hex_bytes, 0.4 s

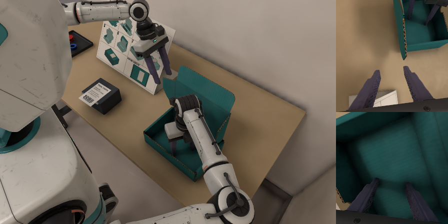R 55 776 434, 0 100 0, 95 0 31, 64. L -21 630 680, 29 93 -23, -65 1 -76, 56. Base. Camera 790, 0 78 62, 100 0 0

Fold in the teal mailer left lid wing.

8008008008008008007F899B8F48BD7F78F9829902800800800
